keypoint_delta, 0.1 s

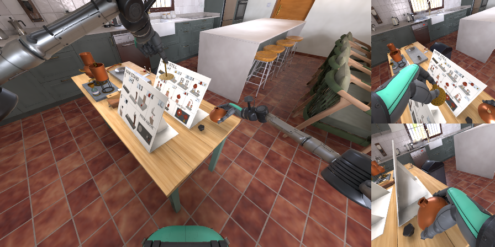R 185 470 532, -81 59 4, 5 -1 100, 95, tips 13 -10 123, 22 102 125, 4 97 126, -12 97 122, -28 97 106. L -83 165 509, 41 88 23, 47 2 -88, 4, tips 16 -33 124, 16 -59 126, 7 -45 63, -10 -43 56, -22 -42 51. Base. Head 0 38. Camera 1291, 0 71 70, 100 0 0

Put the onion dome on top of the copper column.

R507514494478467523484467493t502529504i495485503m503487499r500500500l500501500 L500500500497499503501499495t501487496i502512496m500500500r500500500l500500500 B500500500
